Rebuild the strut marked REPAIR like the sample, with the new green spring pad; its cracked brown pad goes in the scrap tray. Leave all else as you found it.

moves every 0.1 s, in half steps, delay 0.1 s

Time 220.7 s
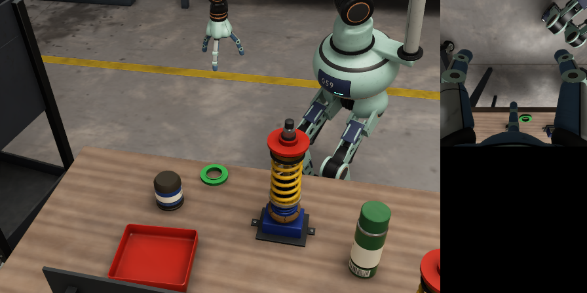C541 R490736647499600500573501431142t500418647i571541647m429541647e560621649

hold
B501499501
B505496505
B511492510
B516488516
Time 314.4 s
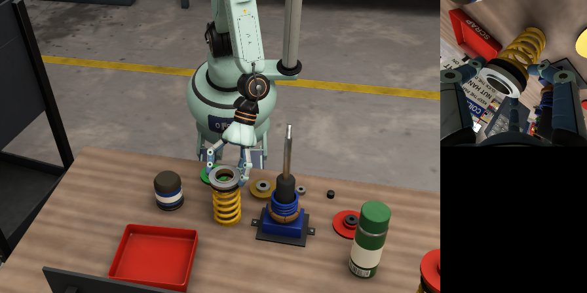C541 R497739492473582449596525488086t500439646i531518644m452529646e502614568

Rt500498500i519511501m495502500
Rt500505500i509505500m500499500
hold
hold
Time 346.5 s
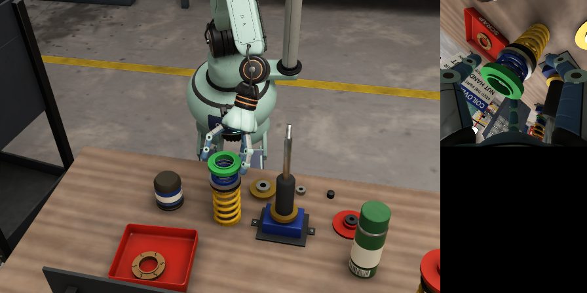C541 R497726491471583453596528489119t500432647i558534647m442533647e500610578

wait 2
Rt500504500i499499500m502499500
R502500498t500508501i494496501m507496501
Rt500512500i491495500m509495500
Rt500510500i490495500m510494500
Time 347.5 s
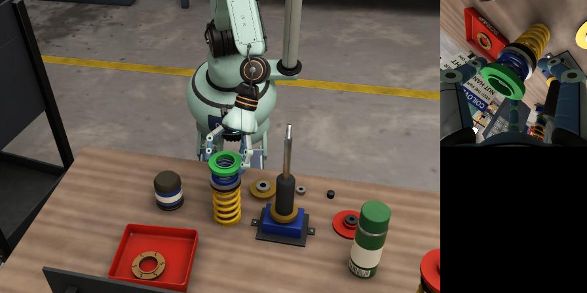C541 R497726491471583453595528489096t500441647i545526647m451529646e500610577

Rt500512500i491494499m515491499
Rt500513500i488493499m516491499
Rt500513500i489494499m515491499
Rt500513500i493496499m514489499
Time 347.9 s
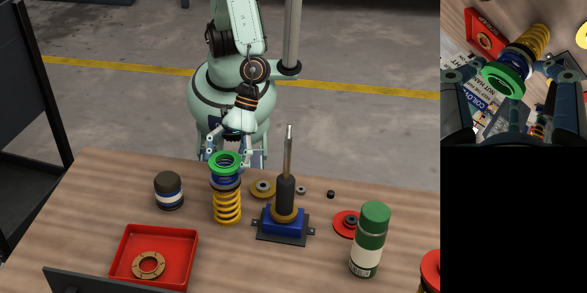C541 R497726491471583453596528489086t500442647i536520646m455528646e500610578

Rm513487498
hold
hold
R500486500m511486499
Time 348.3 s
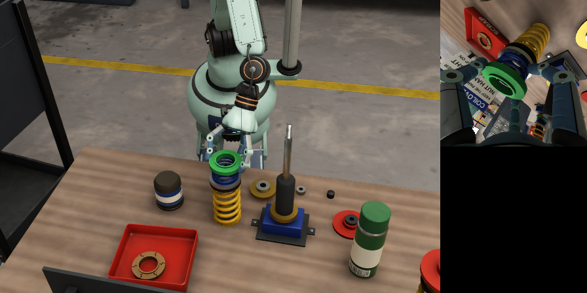C541 R497726491471583452596528489081t500443647i531518645m456529646e500610578

R500468500
R500446500500498500500m511484499
R502428500500496500500
R508412497500492500500
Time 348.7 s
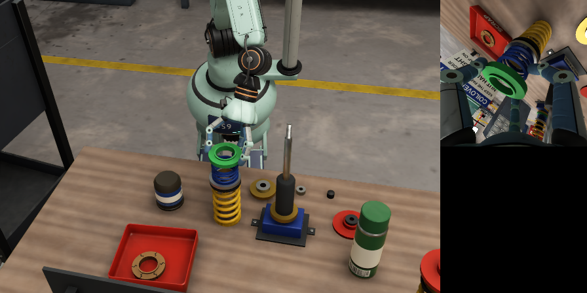C541 R498715491471583452596528491081t500443647i531518645m456529647e498607586

R514404495500490502500
R524400494500486502500
R532402492500482500500
R543410487500480500500m510483498
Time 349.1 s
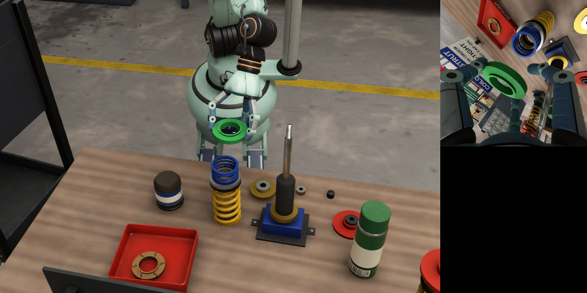C541 R502696490475583450596528499081t500443647i531518645m457529647e495605595

R555418482498480500500
R569434477498482500500
R580452475500484500500
R588474472500486500500
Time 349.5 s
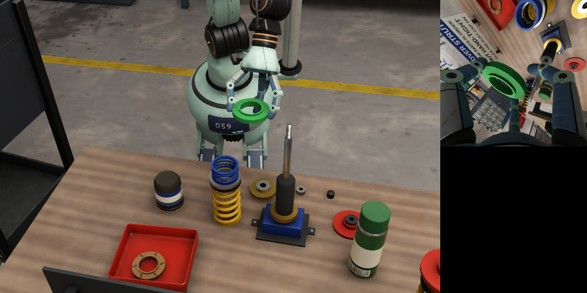C541 R518678485483582446595529514081t500443647i531518645m456529647e494605596

R586494474498488500500
R573510479498492500500m509483498
R553520484
R527528490500498498500
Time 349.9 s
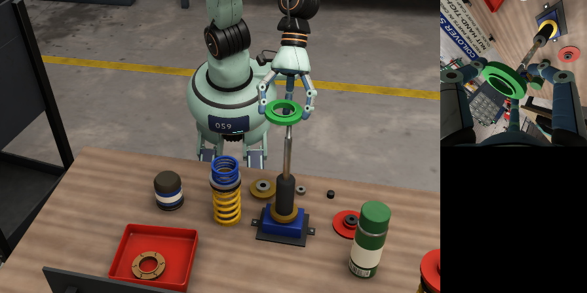C541 R534679481486582445594529519081t500443647i531518645m455528647e499607588

R510536497
R500552500
R500570500
R500586500
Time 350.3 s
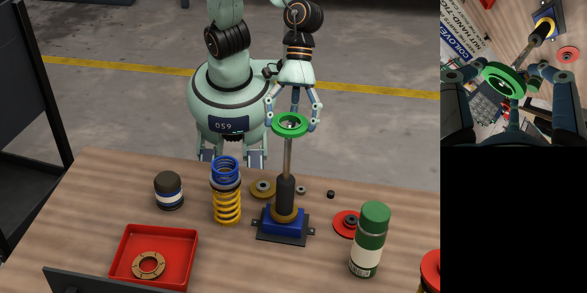C541 R535688480487582445594528520081t500443647i531518645m455528647e500608585

R500596502
R500602502
R500600500
R500590500
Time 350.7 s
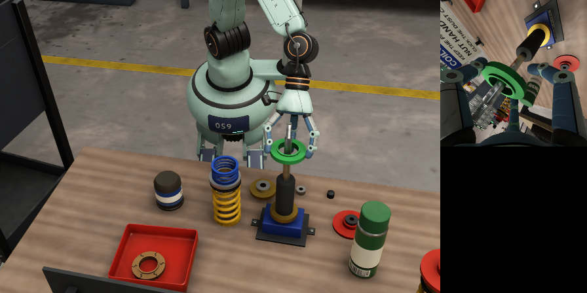C541 R535710480487582445594528520081t500443647i531518645m455528647e504610578

R500576502
R500556502
R500536502
R500514500
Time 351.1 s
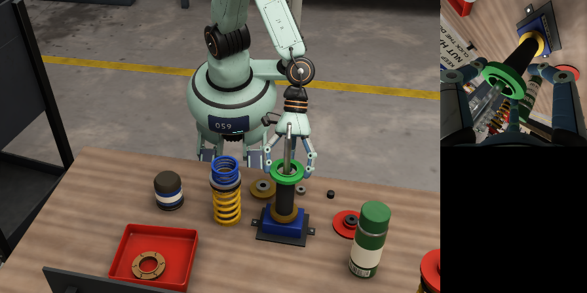C541 R535725480487582445594528520081t500443647i531518645m455528647e509614569

hold
R500500500
hold
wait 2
R498506500502500500500
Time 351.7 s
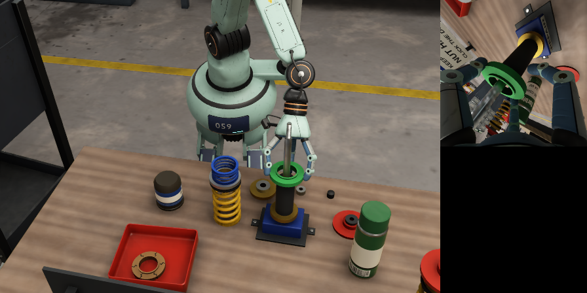C541 R535726480487582445594528520081t500443647i531518645m455528647e510615568

R496514500504500500500
R498516500504500500500
R498516500
R498514500
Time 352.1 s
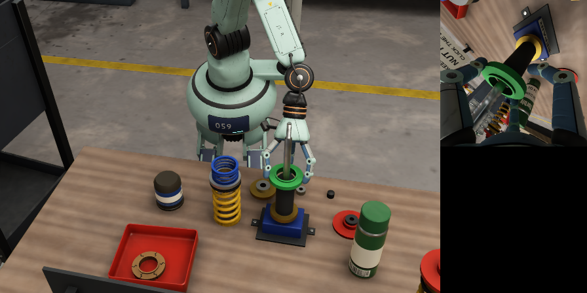C541 R535730480487584447594528521081t500443647i531518645m455528647e510616566

R500512500
R500512500
R500510500
R500506500
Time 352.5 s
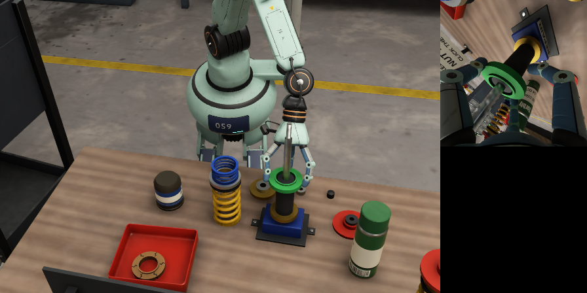C541 R535732480487584447594528521082t500443647i531518645m454528647e511617565

hold
hold
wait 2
R500512500
R500528500
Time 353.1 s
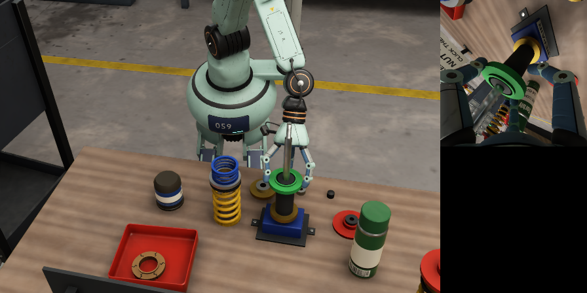C541 R535733480487584447594528521082t500443647i531518645m454528647e511617565

R500538500502500500500
R500540502
R500542502
R500542500
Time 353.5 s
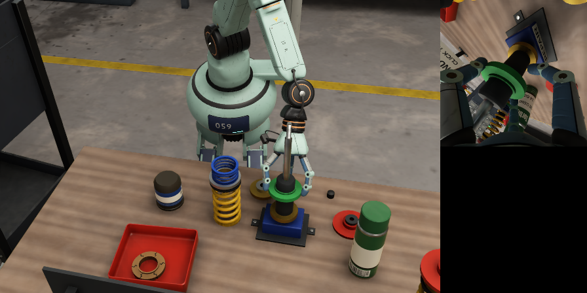C541 R535741480487584447594527521082t500443647i531518645m454528646e513620560

R500542500
R500542502
R500542502
R500540500
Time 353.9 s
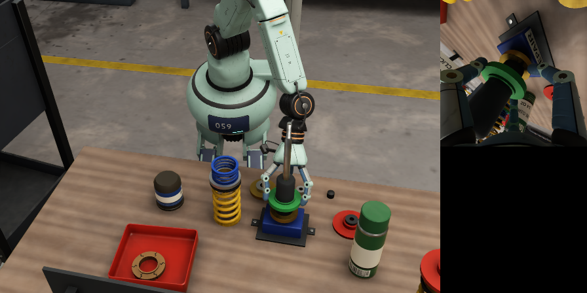C541 R535751480487584448594527521082t500443647i531518645m453527646e516625554

R500534500
R500526500
R500518500m513485499
R500510500502500500500t500508500m511490499
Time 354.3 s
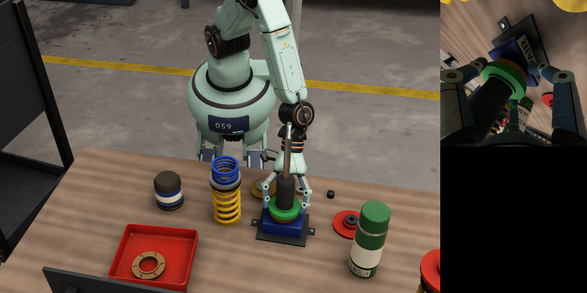C541 R535758480487584448594527521082t500443647i531518645m453527646e519630549

Rt500503500m503496500
Rt500499500i501501500m499500500
Rt500497500i503502500m497501500
Rt500495500i505503500m496502500
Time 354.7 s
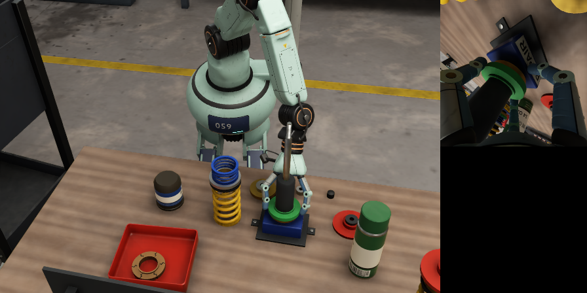C541 R535759480487585448594527521084t500441647i531518645m452529647e519630549

Rt500487500i522513501m488506500
Rt500490500i523513501m490505500
Rt500498500m496502500
Rt500504500
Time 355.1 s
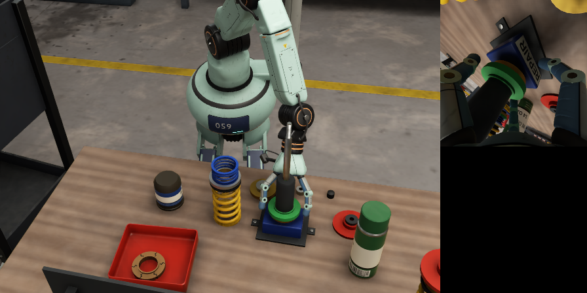C541 R535759480487585448594527521116t500431647i553531647m442534647e519630549

hold
Rm501499500
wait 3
R503490512t500498500i503502500m498501500
R506478524
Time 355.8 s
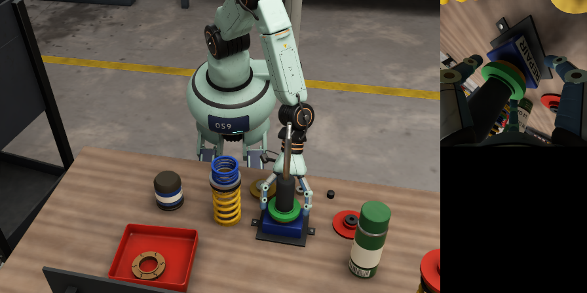C541 R535758481487585448594527521114t500434647i556532646m444533647e519630550

R504466534
R503458542500502500500
R491446549502506498500
R478436556504510498500t500506500i495497500m504498500
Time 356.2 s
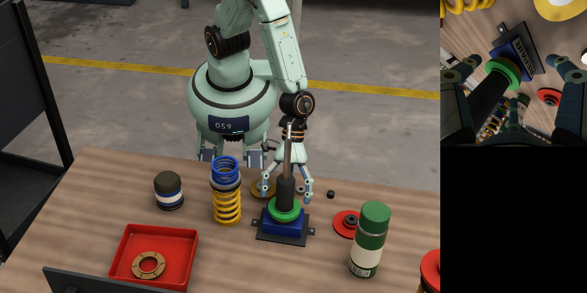C541 R536752487487585448594527521118t500433647i558534646m442534647e517624556

R462428555504514500500
R451424549506518500500i495497500m504498500
R442424538508522497500i495497500m504497500
R436424526510524497500m504497500
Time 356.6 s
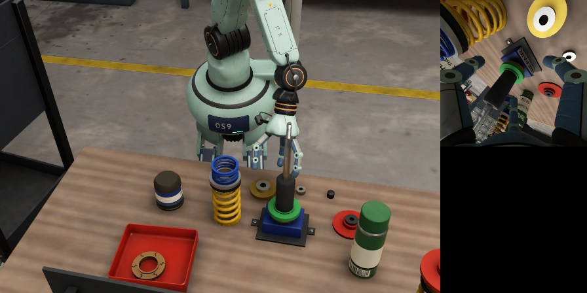C541 R528736499483586452596525512109t500438647i554531646m445532647e508613572

R431426513508522497500t500501500
R428428501508520497500t500503500
R429438489506518498500t500501500i497498500m502499500
R437452480504512500500t500504500i493496500m508496500
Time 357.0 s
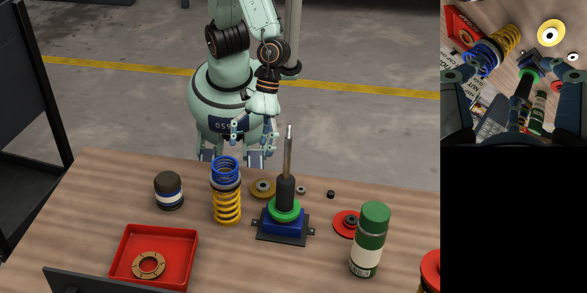C541 R511718502479589461598522496102t500440647i550529646m449529647e497607589

R452472477502506500500t500501500i498499500m503499500
R467490480t500501500i502501500m499501500
R479506485m496502500
R489514489i503502500
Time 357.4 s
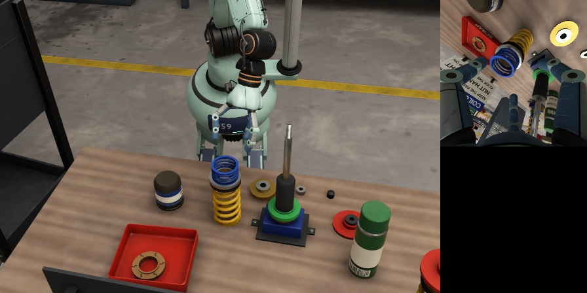C541 R502713499478590463597521493096t500442647i547527646m453527647e497606590

R498510494
hold
R500500500
hold
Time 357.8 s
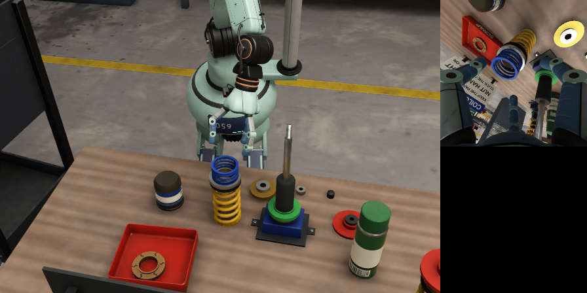C541 R501715497477590463597522493100t500442647i550529646m450529647e497607588

hold
hold
R496514494
R491528487
R487542479
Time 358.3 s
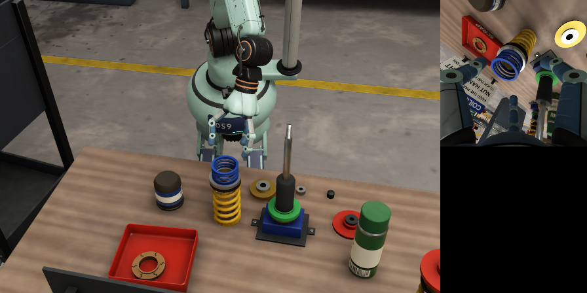C541 R500718496477590463597522492100t500442647i550529646m450529647e498608585

R484548475t500505500i496498500m504498500
R487542479i495497500m505497500
R491530485i497498500m503498500
R495516492t500502500i496498500m503498500
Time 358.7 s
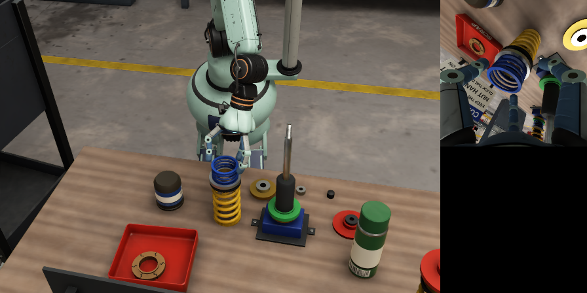C541 R497726491477590463597522493092t500446647i547527646m453527647e499610578

Ri500500501m500501500
Ri496498500m504498500
Rt500503500i496497500m504498500
Rt500511500i490494500m510494500
Rt500511500i490494500m510494500
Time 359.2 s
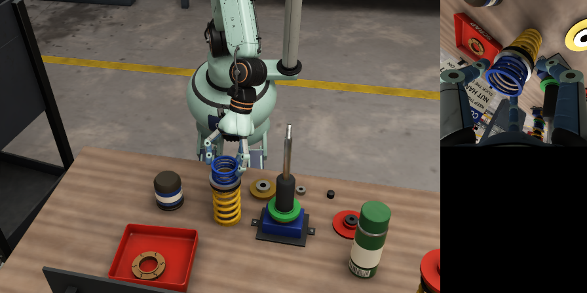C541 R497728491477590463597522493086t500447647i543525647m456525647e499611576

Rt500507500i491495500m506496500
Rt500501499i499499499m503496499
Rt500505499i497498499m507493499
Rt500508498i494497498m511491497
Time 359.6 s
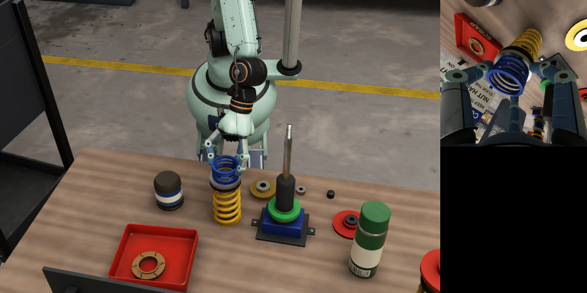C541 R497728491477590463597522492073t500453647i534520647m460525647e499611576

Rm510491498
Rt500512498i493496498m512490497
Rm511489498
Rm510488498
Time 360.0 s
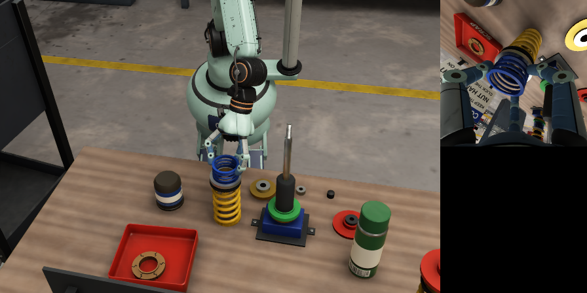C541 R497728491477590463597522492067t500454646i528517645m463525646e499611576

R500498500
R500484500
R500466500m510486498
R502444500
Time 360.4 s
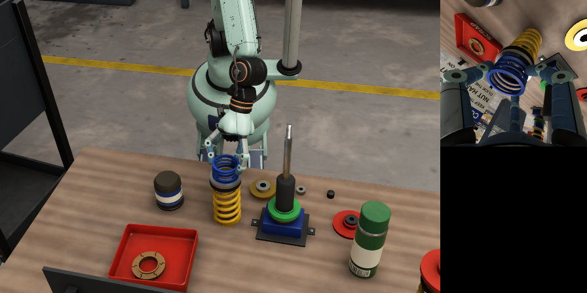C541 R497726491477590463597522492065t500454646i526515644m463525646e499610577

R504424500500498500500
R508408497500494500500
R514400497500490500500
R522396495500486500500m508485497
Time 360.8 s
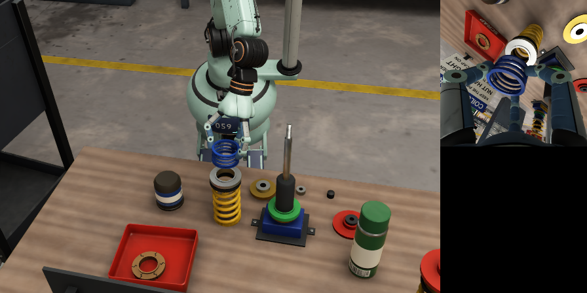C541 R497711491478590462597522494064t500454646i526515644m463525647e497607586

R528398492500484502500
R537402487500482502500
R547406485498482500500
R557416482498482500500
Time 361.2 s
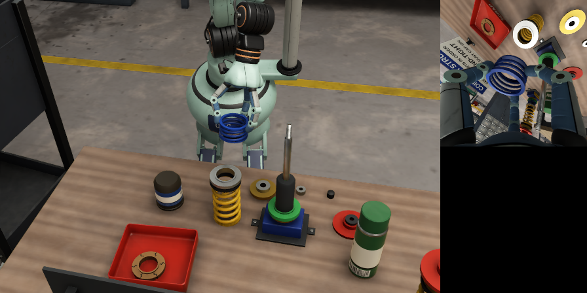C541 R505685488482590459597523508064t500454646i526515644m463524647e495605595

R567424480500482500500
R576440475500484500500
R584456474498488500500
R583478476498490500500
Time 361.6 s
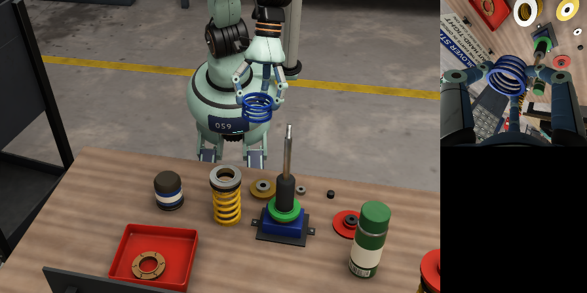C541 R521670484487589457595523520064t500454646i526515644m462524647e497606590

R571500479
R545522487500498498500
R524538492500498498500
R508556497
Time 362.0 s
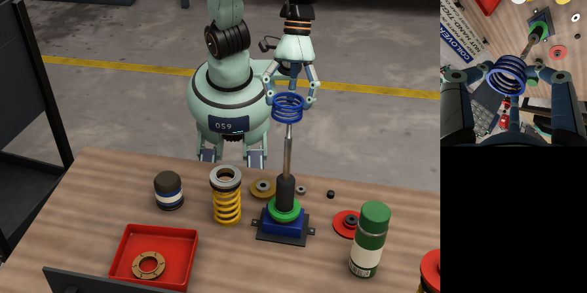C541 R534671480489589456595523523064t500454646i526515644m462524647e501608584

R502574500
R500590502
R500598502
R498602502
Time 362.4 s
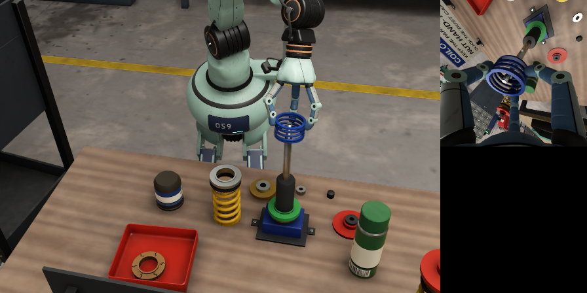C541 R535689480490589456595523524064t500454646i526515644m462524647e503609580

R498604500
R500592500
R500576502
R500554502
